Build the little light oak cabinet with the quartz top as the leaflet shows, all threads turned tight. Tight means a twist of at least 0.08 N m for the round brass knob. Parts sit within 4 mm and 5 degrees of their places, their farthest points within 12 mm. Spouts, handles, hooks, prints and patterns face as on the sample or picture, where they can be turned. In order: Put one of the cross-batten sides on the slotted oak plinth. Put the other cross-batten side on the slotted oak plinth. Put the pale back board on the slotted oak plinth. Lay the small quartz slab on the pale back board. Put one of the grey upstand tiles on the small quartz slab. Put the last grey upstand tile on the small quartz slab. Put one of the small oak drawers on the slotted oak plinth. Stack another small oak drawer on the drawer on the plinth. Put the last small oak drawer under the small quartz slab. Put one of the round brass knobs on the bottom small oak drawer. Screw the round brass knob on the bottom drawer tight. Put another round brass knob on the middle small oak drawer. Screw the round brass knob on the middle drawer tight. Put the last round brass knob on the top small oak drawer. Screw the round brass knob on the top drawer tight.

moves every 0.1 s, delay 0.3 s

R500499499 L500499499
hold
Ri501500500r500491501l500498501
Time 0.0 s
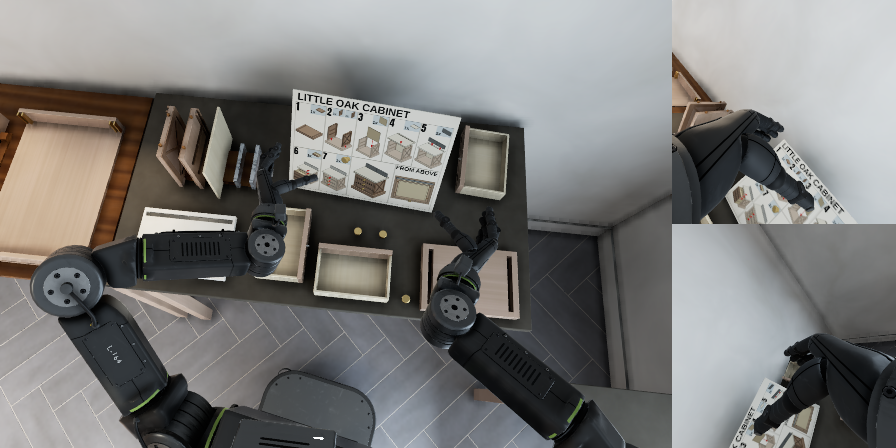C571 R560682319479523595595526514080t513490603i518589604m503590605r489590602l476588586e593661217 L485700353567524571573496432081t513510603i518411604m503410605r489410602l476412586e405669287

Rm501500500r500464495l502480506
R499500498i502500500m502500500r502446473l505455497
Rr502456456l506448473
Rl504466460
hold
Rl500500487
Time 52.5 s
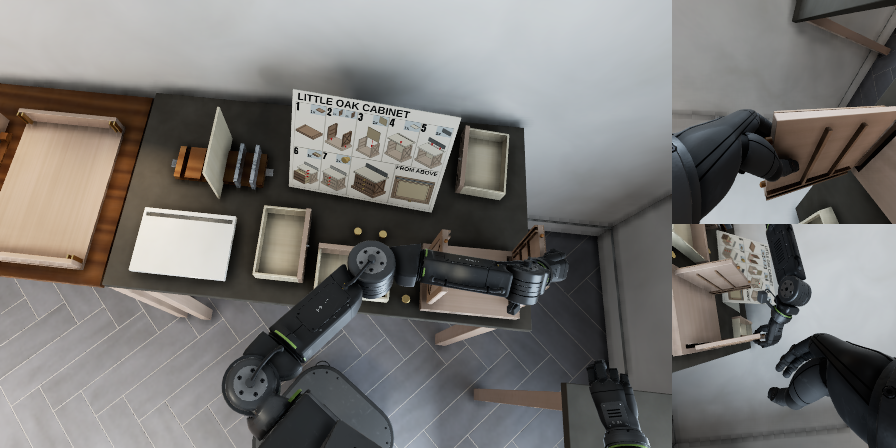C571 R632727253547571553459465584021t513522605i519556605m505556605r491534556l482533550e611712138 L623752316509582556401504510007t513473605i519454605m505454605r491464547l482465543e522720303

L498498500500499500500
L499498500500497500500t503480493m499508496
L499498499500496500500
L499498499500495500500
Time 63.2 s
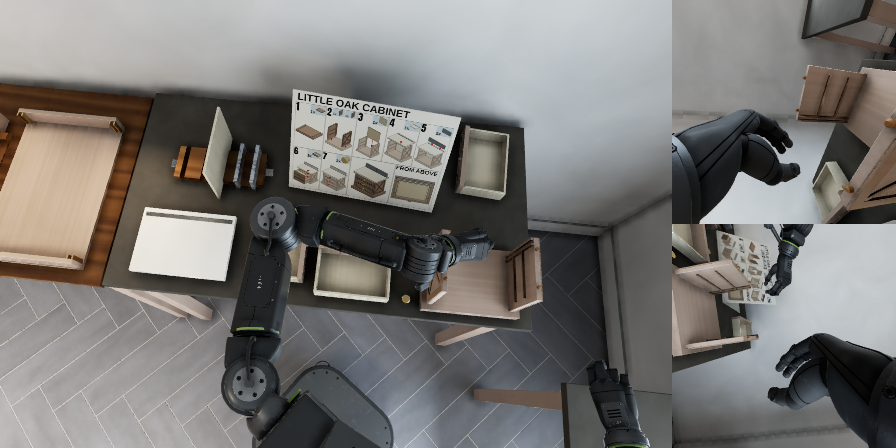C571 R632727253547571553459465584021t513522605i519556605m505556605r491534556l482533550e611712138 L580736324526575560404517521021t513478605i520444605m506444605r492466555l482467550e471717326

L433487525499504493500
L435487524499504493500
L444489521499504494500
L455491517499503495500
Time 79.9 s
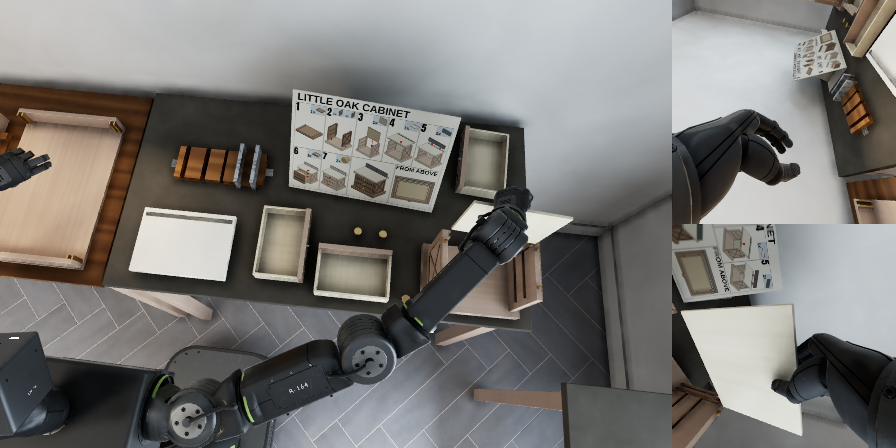C571 R597716332562579501499500600002t514533604i517548606m504546605r491534556l482533550e517702264 L341727366508571570409535476021t513478605i520444605m506444605r492466555l482467550e267712275

R498500497501496500500
hold
R498500498
hold
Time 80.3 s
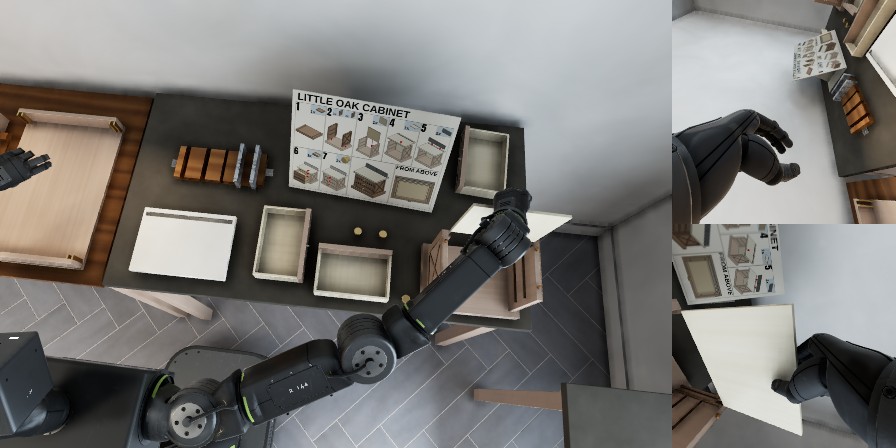C571 R597716332561579504494500600002t514533604i517548606m504546605r491534556l482533550e517702264 L341727366508571570409535476021t513478605i520444605m506444605r492466555l482467550e267712275

hold
hold
R498499499499500500500
R498501499
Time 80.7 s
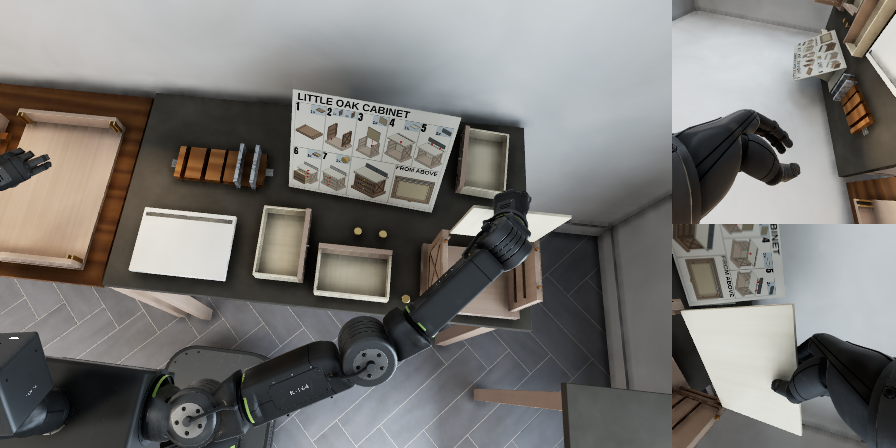C571 R597717331561579506492499600002t514533604i517548606m504546605r491534556l482533550e518702263 L341727366508571570409535476021t513478605i520444605m506444605r492466555l482467550e267712275

R499502499
R499502498
R499501498
hold
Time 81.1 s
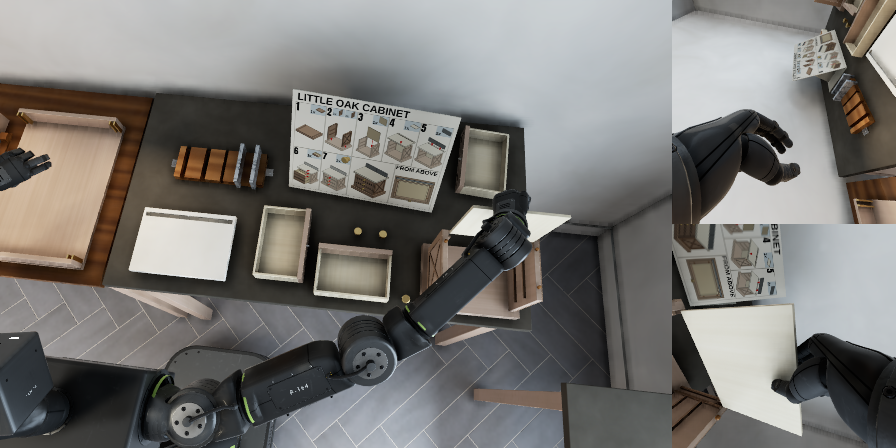C571 R597717331561579505491500600002t514533604i517548606m504546605r491534556l482533550e517702264 L341727366508571570409535476021t513478605i520444605m506444605r492466555l482467550e267712275

hold
hold
R499500499
R499501499
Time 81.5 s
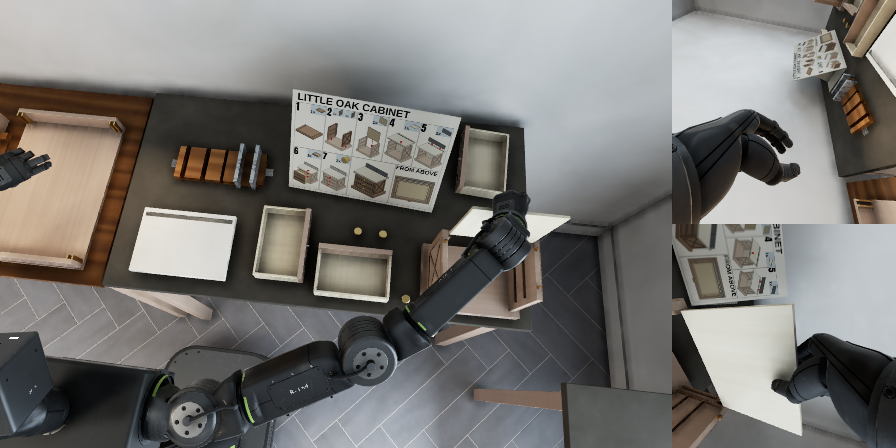C571 R597718331561579505492500600002t514533604i517548606m504546605r491534556l482533550e518703264 L341727366508571570409535476021t513478605i520444605m506444605r492466555l482467550e267712275

R499502499
R498502499
R498502499500500499500
R497501499
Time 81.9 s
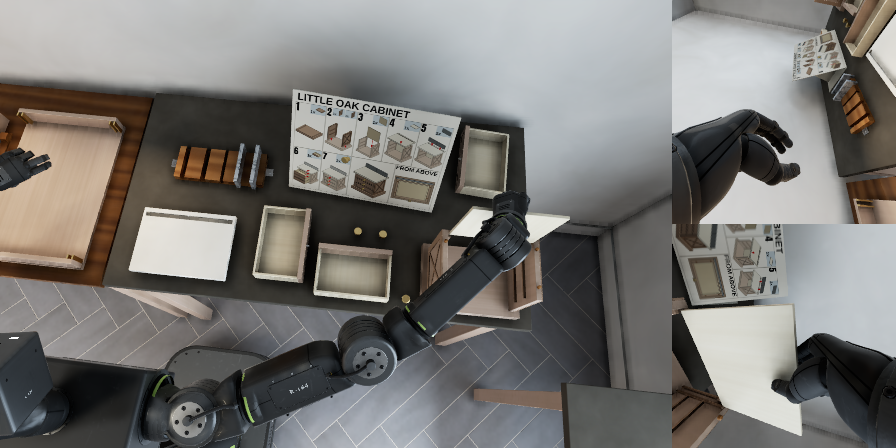C571 R597719331561579505492500600002t514533604i517548606m504546605r491534556l482533550e518703264 L341727366508571570409535476021t513478605i520444605m506444605r492466555l482467550e267712275

hold
R498500498
hold
hold
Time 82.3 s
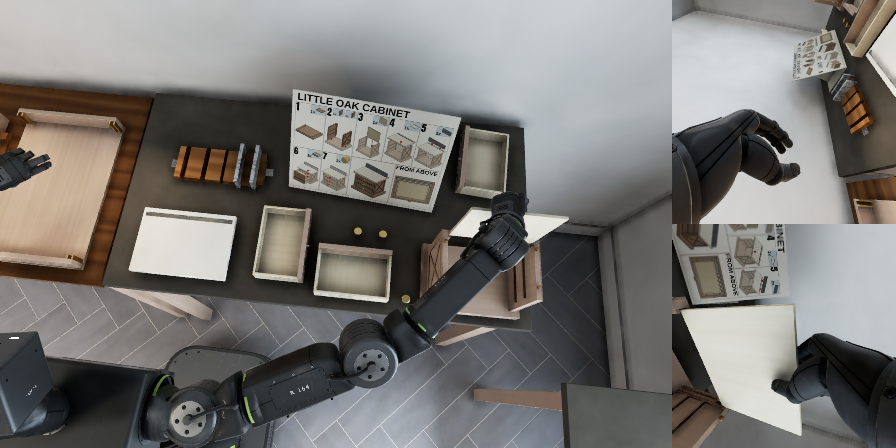C571 R597720332562578505492501600002t514533604i517548606m504546605r491534556l482533550e518704263 L341727366508571570409535476021t513478605i520444605m506444605r492466555l482467550e267712275

hold
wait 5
R497502498500500498500
R495507498500500496500
R495512498
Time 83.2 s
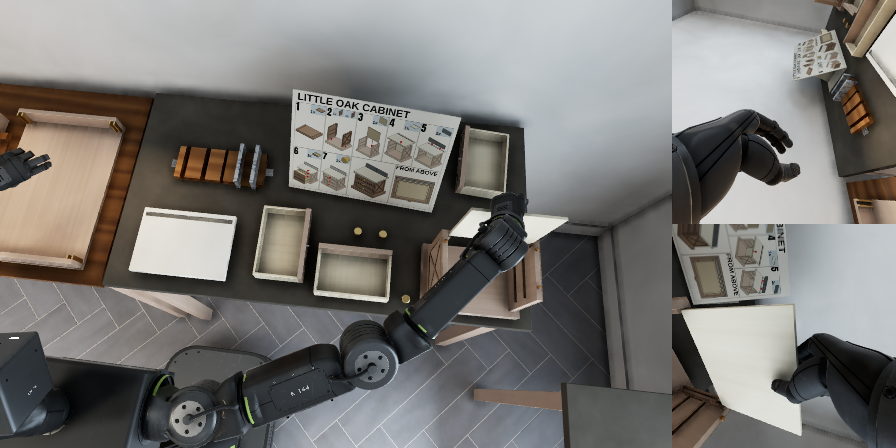C571 R597720331562578505492501600002t514533604i517548606m504546605r491534556l482533550e518704262 L341727366508571570409535476021t513478605i520444605m506444605r492466555l482467550e267712275

R496514498
R497515499
R498514499
R498514499
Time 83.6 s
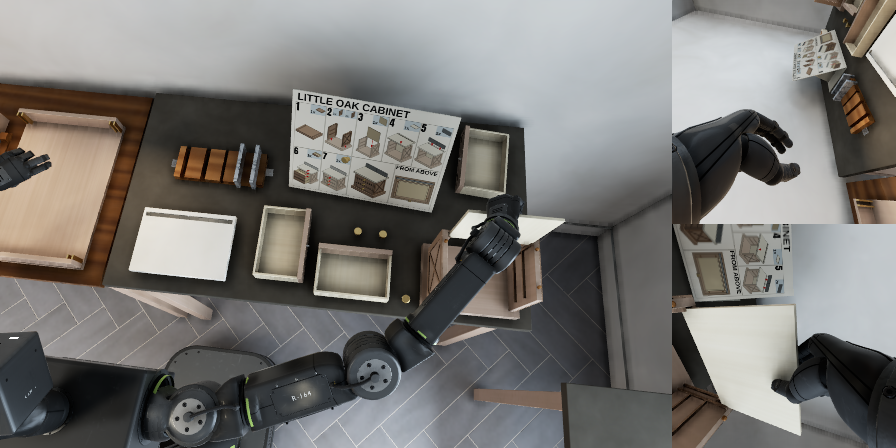C571 R596723331565576504492501600002t514533604i517548606m504546605r491534556l482533550e520707258 L341727366508571570409535476021t513478605i520444605m506444605r492466555l482467550e267712275

R499514498
R498514498
R499514499
R498514499
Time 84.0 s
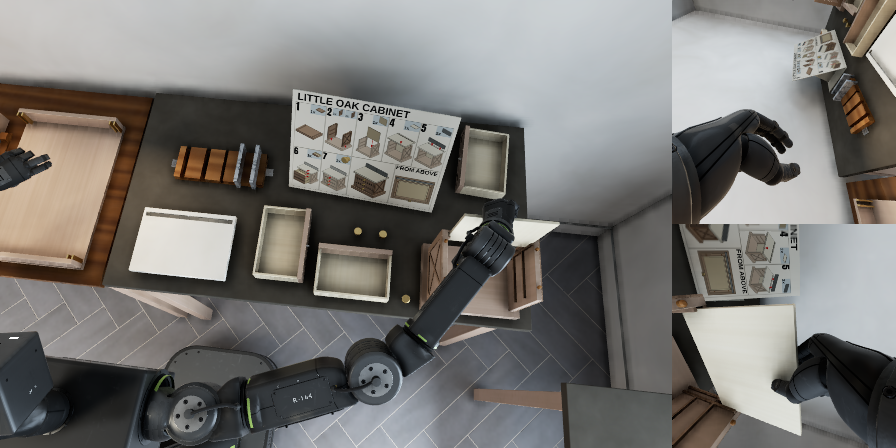C571 R596729331565576505492501600002t514533604i517548606m504546605r491534556l482533550e520709255 L341727366508571570409535476021t513478605i520444605m506444605r492466555l482467550e267712275

R499514499
R499514498
R499514499
R498514499
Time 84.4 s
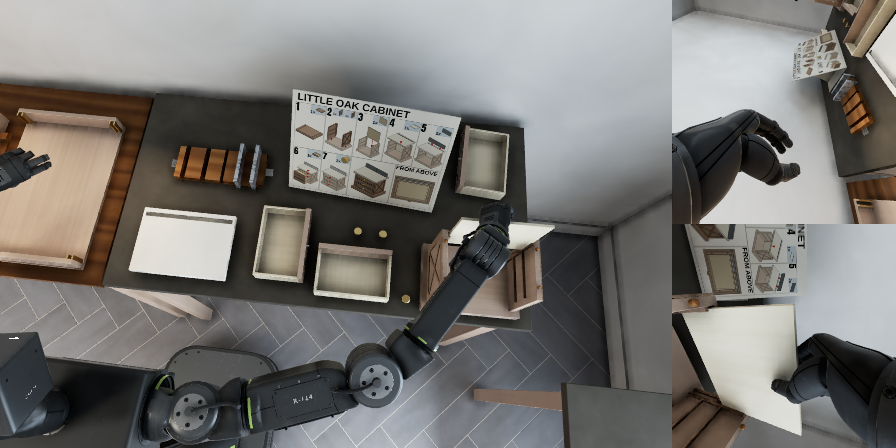C571 R596733331564576505492501600002t514533604i517548606m504546605r491534556l482533550e521711254 L341727366508571570409535476021t513478605i520444605m506444605r492466555l482467550e267712275

R498514499
R498514499
R498513499
R499513499
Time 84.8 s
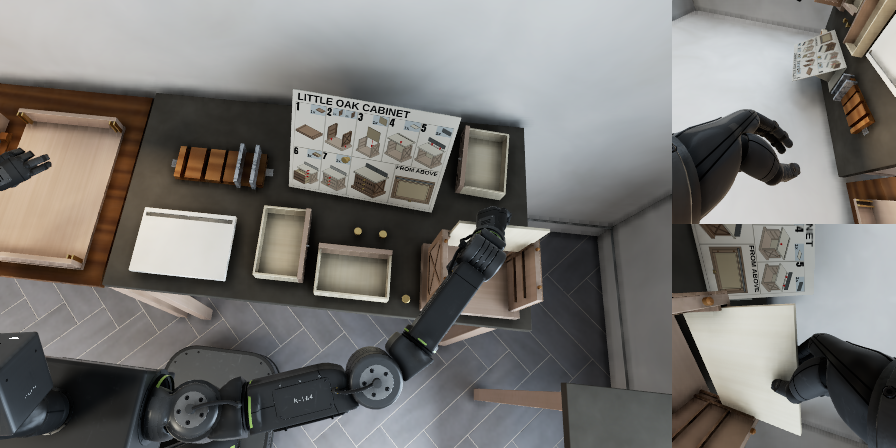C571 R596739331565576505492501600002t514533604i517548606m504546605r491534556l482533550e521713253 L341727366508571570409535476021t513478605i520444605m506444605r492466555l482467550e267712275

R499513498
R499514498
R498514498
R499514499
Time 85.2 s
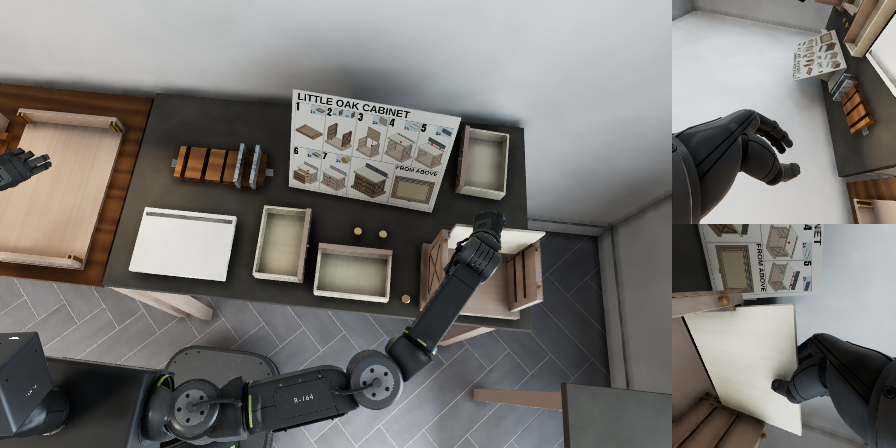C571 R596745331565576505492501600002t514533604i517548606m504546605r491534556l482533550e521714252 L341727366508571570409535476021t513478605i520444605m506444605r492466555l482467550e267712275

R499514499
R499514499
R498514499
R498514499
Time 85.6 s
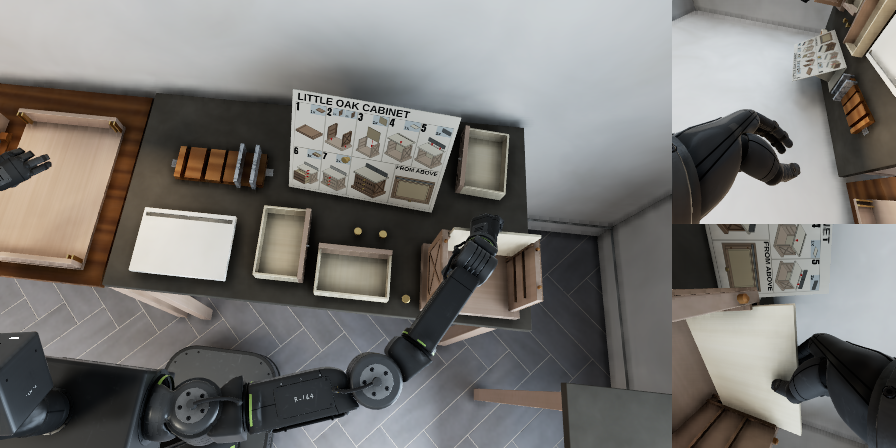C571 R596750331564576505492501600002t514533604i517548606m504546605r491534556l482533550e521715252 L341727366508571570409535476021t513478605i520444605m506444605r492466555l482467550e267712275

R498514499
R499514499
R499513499
R499509499
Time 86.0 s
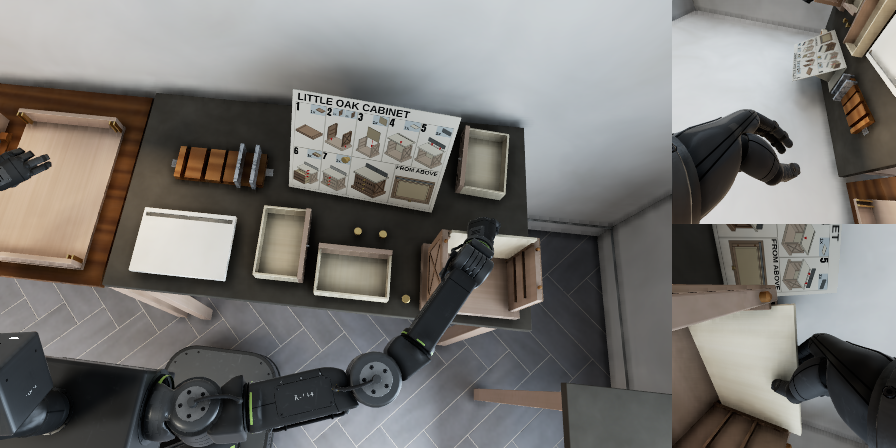C571 R596755331564576505492501600002t514533604i517548606m504546605r491534556l482533550e521717252 L341727366508571570409535476021t513478605i520444605m506444605r492466555l482467550e267712275

hold
hold
hold
hold
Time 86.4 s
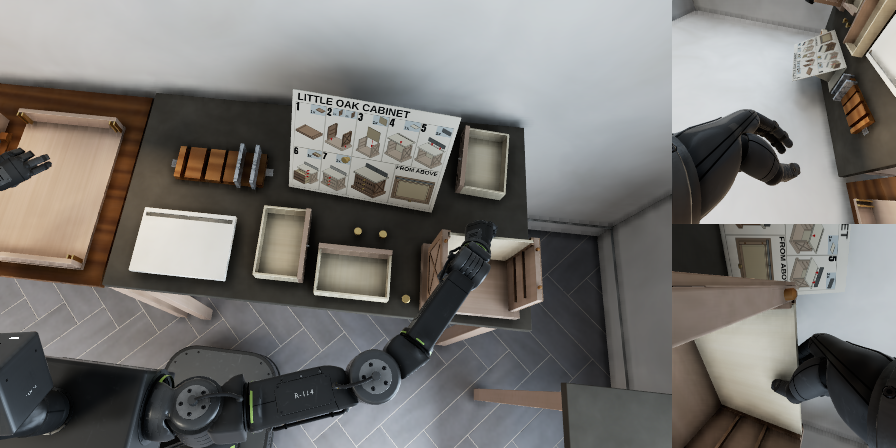C571 R596760331564576505492501600002t514533603i517548606m504546605r491534556l482533550e521718253 L341727366508571570409535476021t513478605i520444605m506444605r492466555l482467550e267712275

hold
Rt498500501i500498500m500500501
Rt499500500i500499500m500499500
Rt500500499i500501500m500501500
Rt501500499m500501499
Rt500499499i500502499m500502499
Rt500498500i499502500m500502500
Rt500494500i500506500m500506500
Rt499493501i501506500m501507501
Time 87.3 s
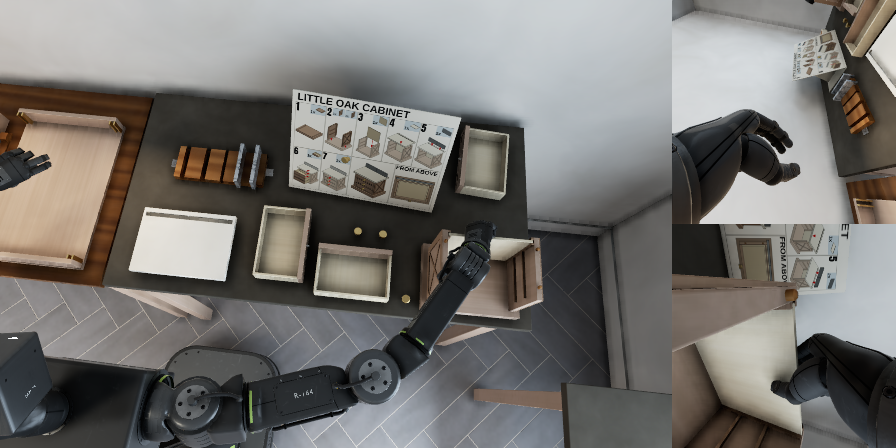C571 R596760331565576505492501600005t513531604i517549606m504547605r491534556l482533550e521718253 L341727366508571570410535476021t513478605i520444605m506444605r492466555l482467550e267712275

Ri502505500
Rt499496501i502502500
Rm501502500
Ri501500500
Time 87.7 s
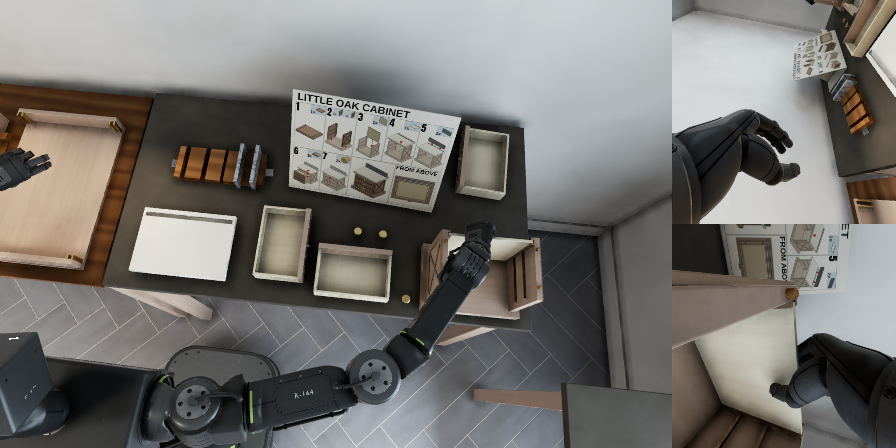C571 R596760331564576505492501600015t513526604i517554606m504553605r491534556l482533550e521718253 L341727366508571570409535476021t513478605i520444605m506444605r492466555l482467550e267712275

R499497499
R499491499
R499483499
R497473498
R496467498
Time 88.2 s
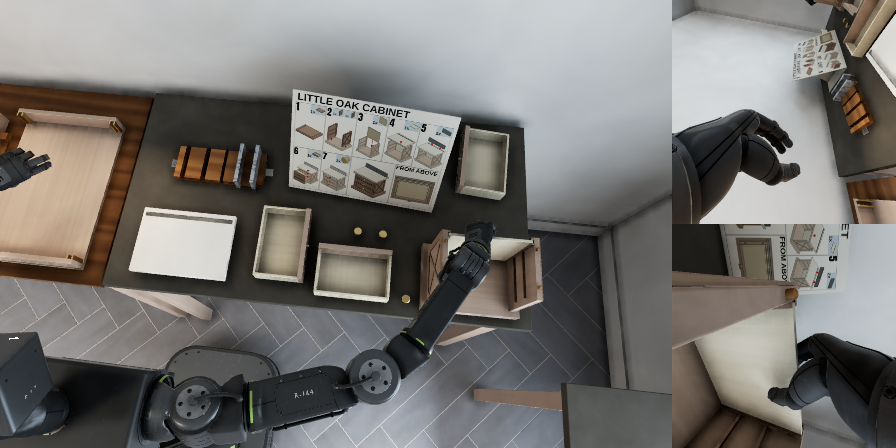C571 R596760331564576505492501600022t512522605i520556606m505557605r491534556l482533550e521718253 L341727366508571570409535476021t513478605i520444605m506444605r492466555l482467550e267712275

R494468498
R494473498
R494483499
hold
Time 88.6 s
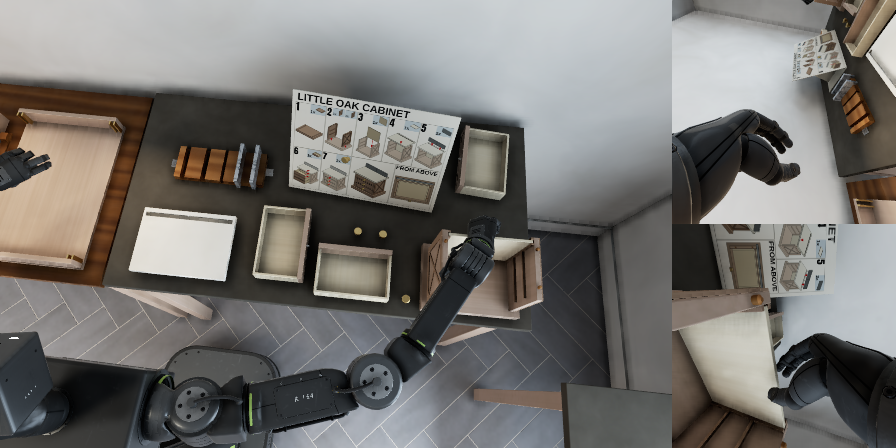C571 R595751331564576505492501600022t512522605i520556606m505557605r491534556l482533550e521716251 L341727366508571570409535476021t513478605i520444605m506444605r492466555l482467550e267712275

hold
hold
hold
hold
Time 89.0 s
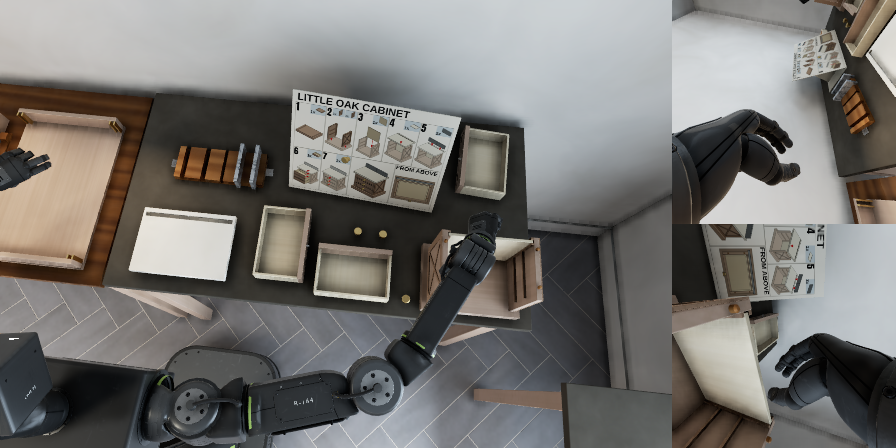C571 R594746331565576505492501600022t512522605i520556606m505557605r491534556l482533550e522714250 L341727366508571570410535476021t513478605i520444605m506444605r492466555l482467550e267712275

R499497499e501495500 L499498499
R499492499e500490500 L499493499e500493501
R499484499e500483500 L499485499e500485501
R499476498e500478501 L499477499e500479501
R499469498e500475501 L499469498e501475502
R499469499e500475501 L499470498e501475502
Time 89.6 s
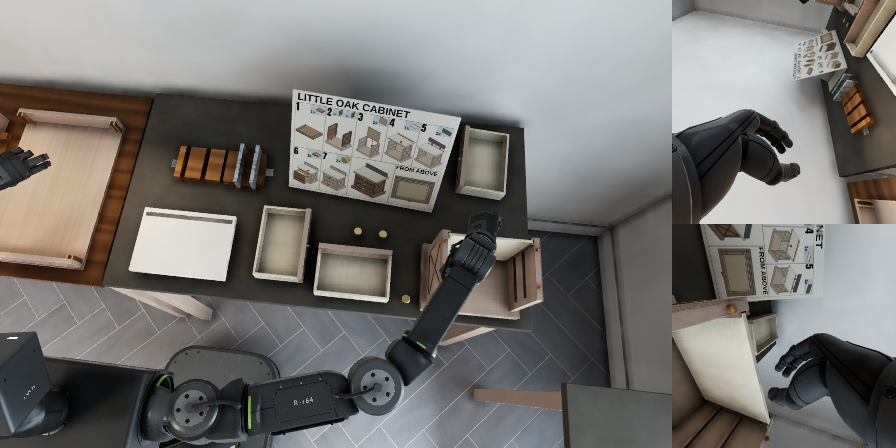C571 R594745331565576505492501600022t512522605i520556606m505557605r491534556l482533550e522713250 L341726366508571570409535476021t513478605i520444605m506444605r492466555l482467550e267712275

R499473499e500476502 L499473499e500476501
R499475499e500477501 L499477499e500477501
R499477499e500477501 L499477499e500478501
R499477499e500478501 L499478499e500478501
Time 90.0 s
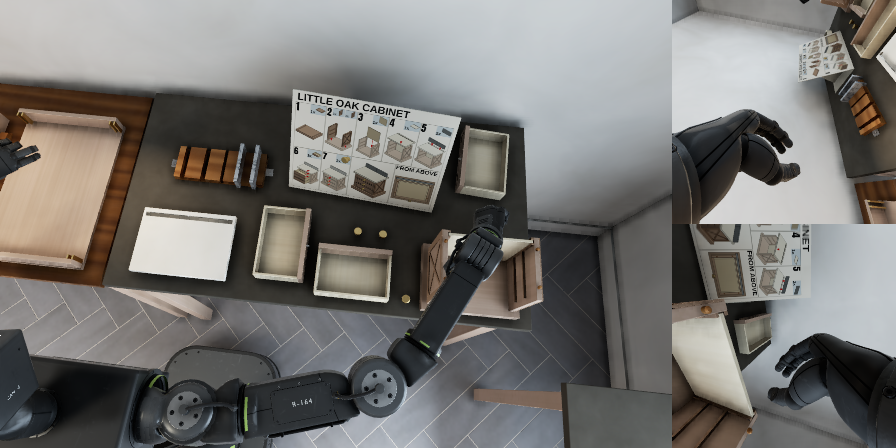C571 R594735331564576505492501600022t512522605i520556606m505557605r491534556l482533550e522705250 L341716366508571570410535476021t513478605i520444605m506444605r492466555l482467550e267704275

R499477499e500478501 L499477499e500478501
R499476499e500478501 L499477499e500478501
R499478499e500478501 L499478499e500479501
R499478499e500479501 L499479499e500479501
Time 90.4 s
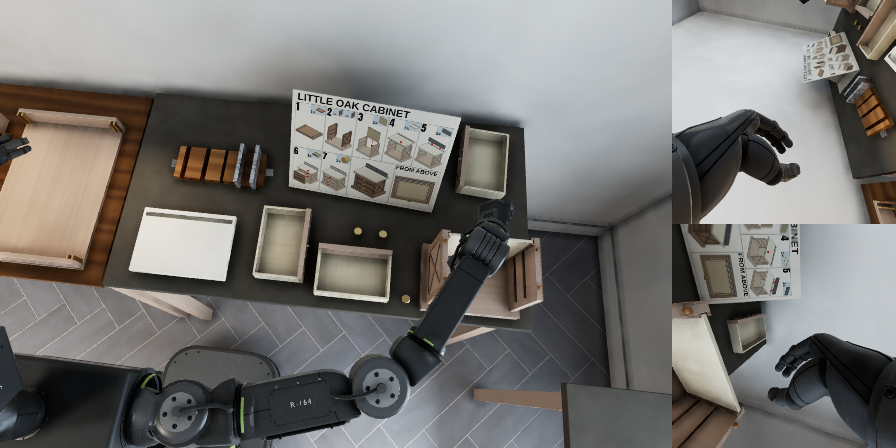C571 R594727331564576505492501600022t512522605i520556606m505557605r491534556l482533550e522697250 L341708366508571570409535476021t513478605i520444605m506444605r492466555l482467550e267696275

R499478499e500480501 L499479499e500479501
R499478499e500480501 L499479499e500479501
R499482499e500481501 L499483498e500480500
Re500485500 Le500485500
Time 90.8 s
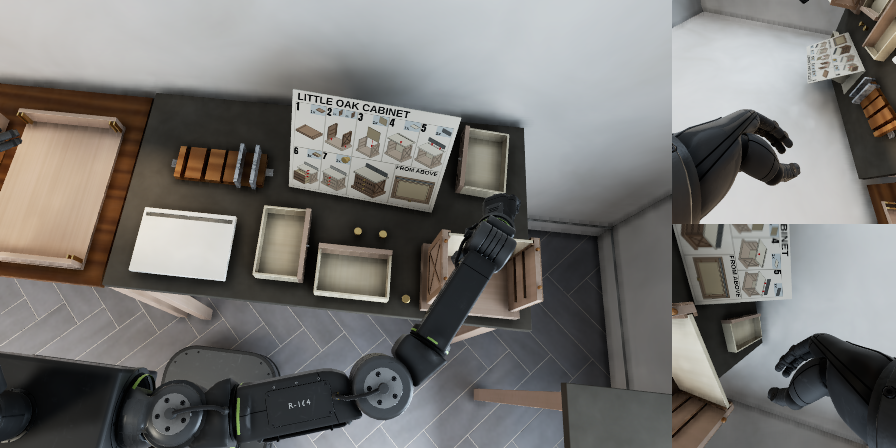C571 R594720331565576505492501600022t512522605i520556606m505557605r491534556l482533550e522690250 L341701366508571570409535476021t513478605i520444605m506444605r492466555l482467550e268688275

hold
L499499499
hold
hold
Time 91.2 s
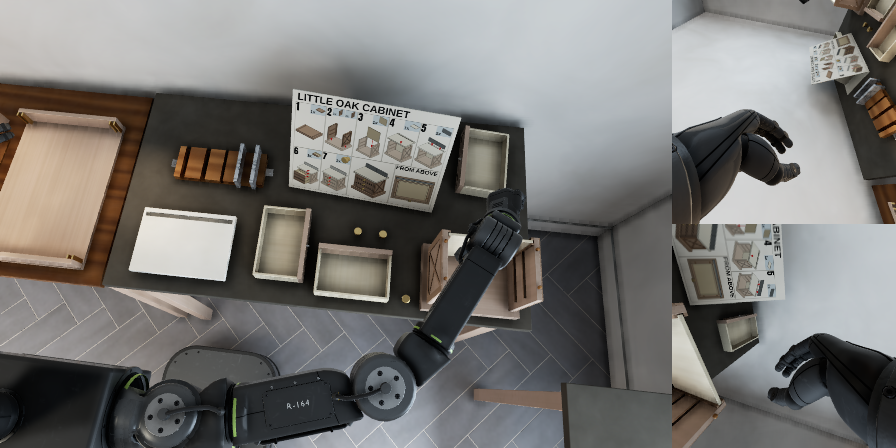C571 R594715331565576505492501600022t512522605i520556606m505557605r491534556l482533550e522683250 L341696366508571570409535476021t513478605i520444605m506444605r492466555l482467550e267682275

B498503496
B493511484
B486522467
B480534451
B474543439
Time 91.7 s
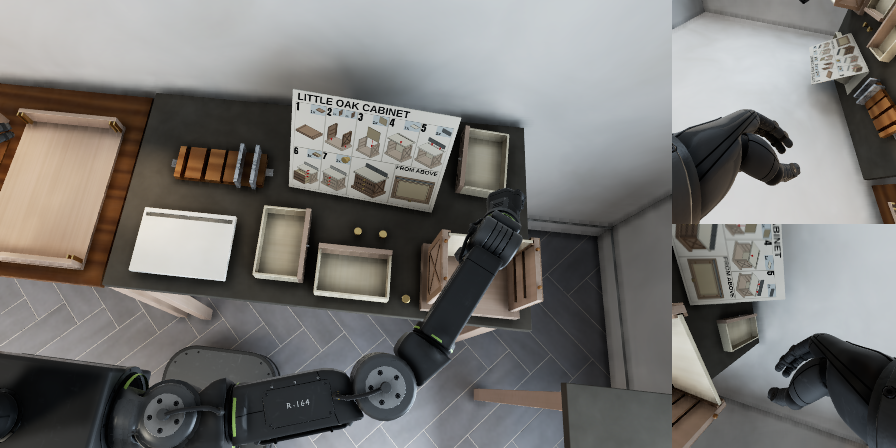C571 R594715331564576504492501600022t512522605i520556606m505557605r491534556l482533550e521682249 L341696366509571570409535476021t513478605i520444605m506444605r492466555l482467550e267681275

B471549431
B470551428
B472550430
B475544437
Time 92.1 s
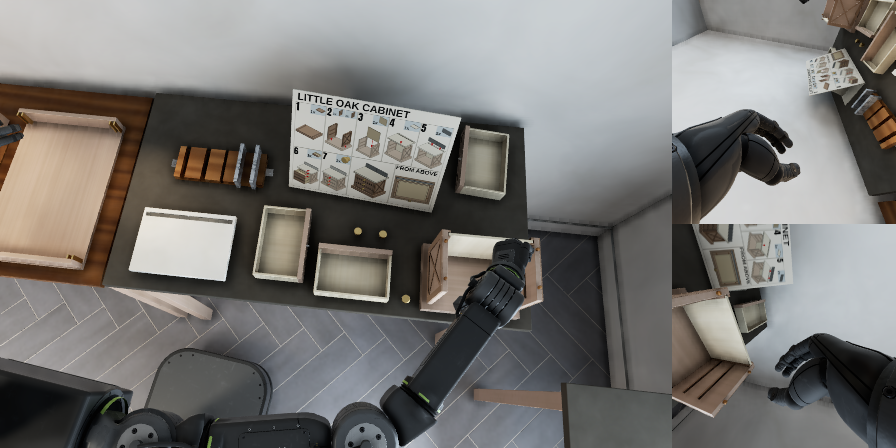C571 R594715305564576498502501600022t512522605i520556606m505557605r491534556l482533550e510682226 L346696366515571569407535485021t513478605i520444605m506444605r492466555l482467550e260681284

B479535448
B485525463
R503502498500500500500 B492513481
hold
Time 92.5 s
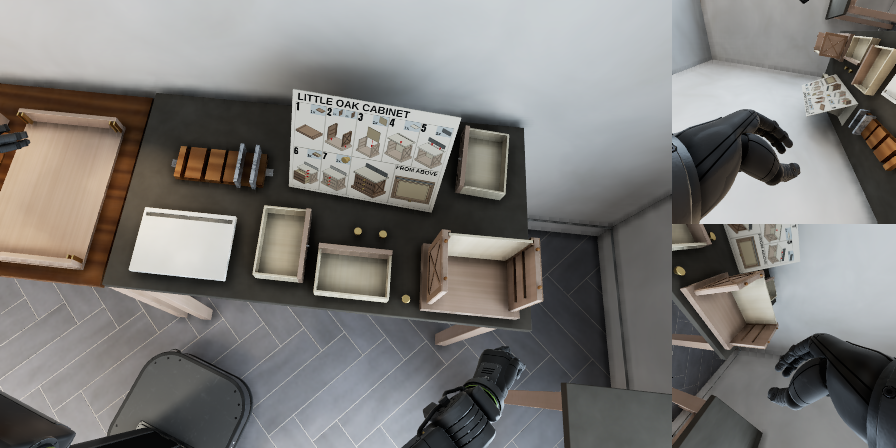C571 R579714249563576484524501597022t512522605i520556606m505557605r491534556l482533550e485682196 L351695363531571564407535506021t513478605i520444605m506444605r492466555l482467550e253681301

hold
hold
hold
hold
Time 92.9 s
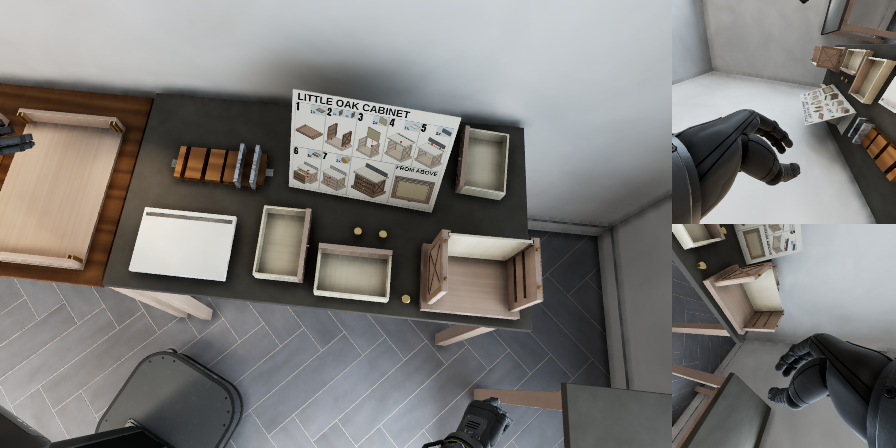C571 R573714233562576480530501595022t512522605i520556606m505557605r491534556l482533550e476682186 L352696362535571561407535512021t513478605i520444605m506444605r492466555l482467550e251681307

hold
hold
hold
hold
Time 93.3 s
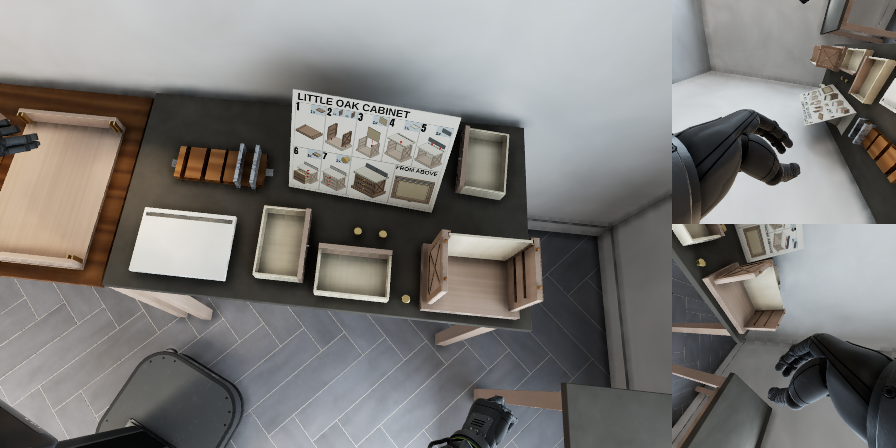C571 R575715233561576480530501595022t512522605i520556606m505557605r491534556l482533550e476682186 L354696363535571561407535512021t513478605i520444605m506444605r492466555l482467550e251681307

R500500500
hold
hold
R495498511504498500500t500497500i500503500m500503500 L506508496503503502500t500504500i500496500m500496500
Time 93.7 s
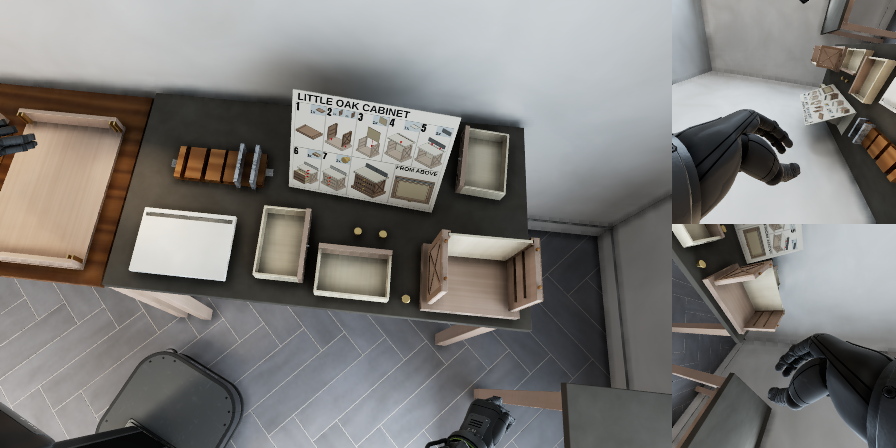C571 R574714233562576480530501595022t512522605i520556606m505557605r491534556l482533550e476682186 L354696363535571561407535512021t513478605i520444605m506444605r492466555l482467550e251681307

R493499524509496501500t500495500i500505500m500505500 L515519493505506504500t500505500i500494500m500494500
R490500540515494502500 L525532490508510507500t500505500
R489501550518493503500 L530540488511513509500
R486500556521493504500 L531544485513515510500
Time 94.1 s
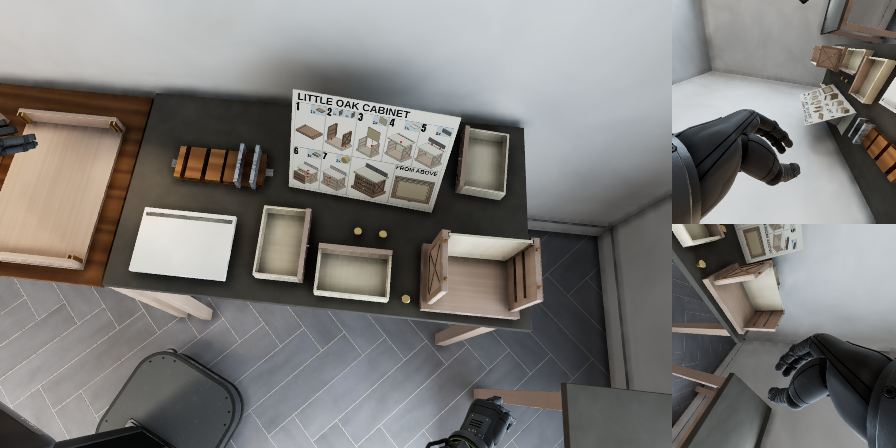C571 R574714234562576481530500595023t512522605i520557606m505557605r491534556l482533550e476682186 L354696362535571562407534513022t513478605i520444605m506443605r492466555l482467550e251681307

R485499556522493504500 L528546483513516510500
R483499554523494505500 L523545482513516511500
R482499552523494506500 L519544482513516511500
R481500551523496507500 L516542483513516511500
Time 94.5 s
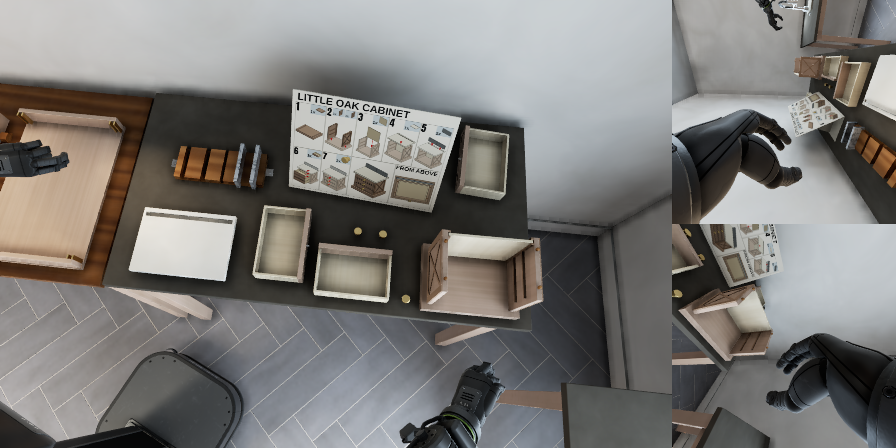C571 R571715250560580500523482596031t512517605i520561606m505562605r491534556l482533550e477684190 L364708359537567565407523529032t513483605i520438605m506438605r492466555l482467550e257684313

R481500550523497508500 L513541484513516511500
R480501548522498510500 L510540485513516511500
R479502546522499511500 L508539485514516510500e514507509
R477502544521500512500 L505538486513516510500
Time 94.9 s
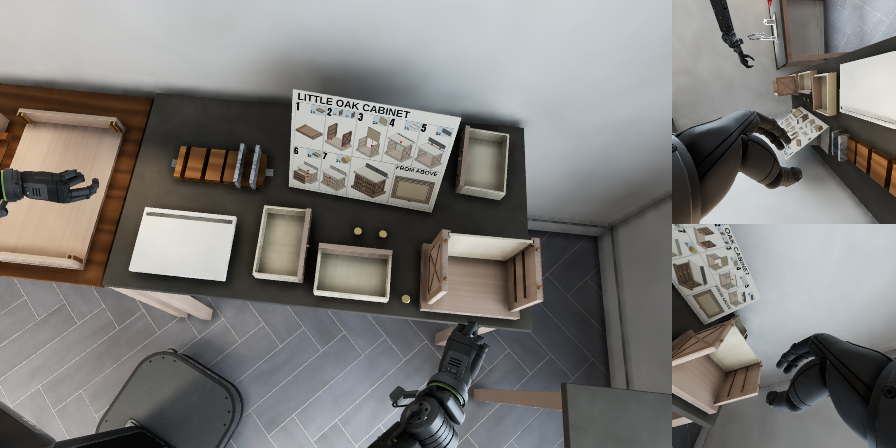C571 R565715270553581526519459589032t512517605i520561606m505562605r491534556l482533550e478688196 L372724353541561568413505549032t513483605i520438605m506438605r492466555l482467550e263689318

R476503542520501513500 L503536487513516511500
R474503540519502514500 L501534488513516511500
R473505539519503515500 L500533488513516511500
R471506537518504515500 L498532489513516511500
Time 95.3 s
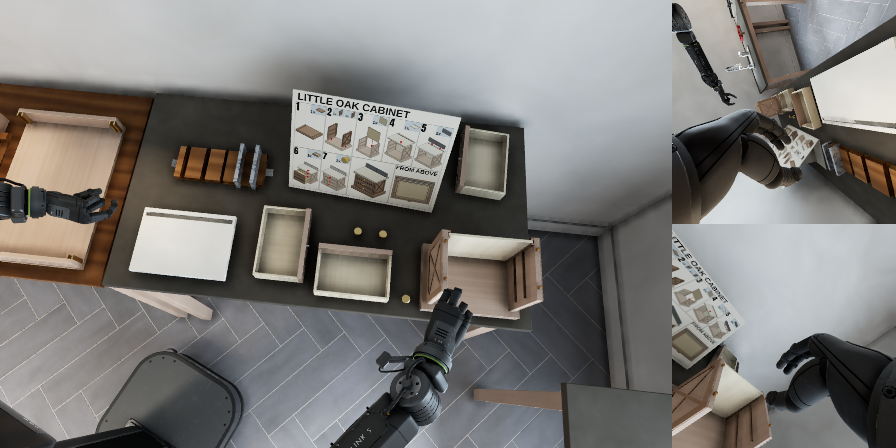C571 R558716287543577547525440576032t512517605i520561606m505562605r491534556l482533550e477693202 L376737349547555569424485564032t513483605i520438605m506438605r492466555l482467550e267692321

R470507535516505516500 L497531490513515511500
R468508533515505518500 L496528491513516511500
R466508531514506519500 L496527492513516511500
R464510529512506520500 L495525494514516511500
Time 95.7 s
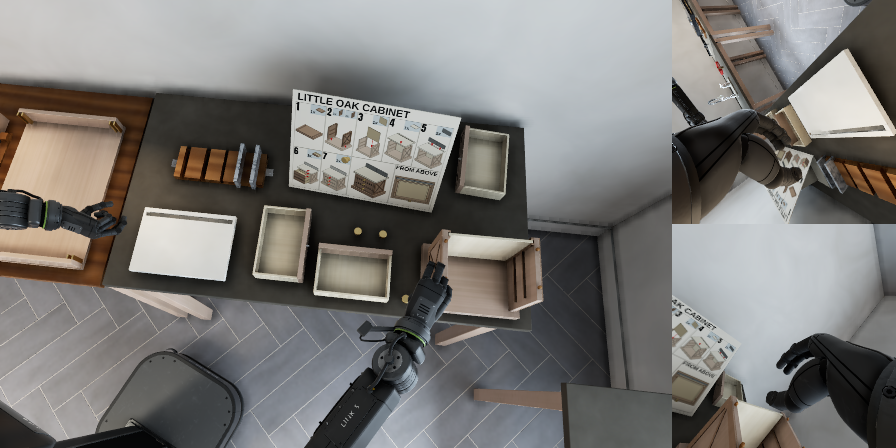C571 R549718302532571563538430560032t512517605i520561606m505562605r491534556l482533550e477698206 L377749345553551567441465573032t513483605i520438605m506438605r492466555l482467550e271694323

R464511527511507520500 L495524495514515511500
R463513525509507520500 L494522495513515511500
R462514523508507521500 L494521496513516511500
R461515521506507521500 L493520497513516511500
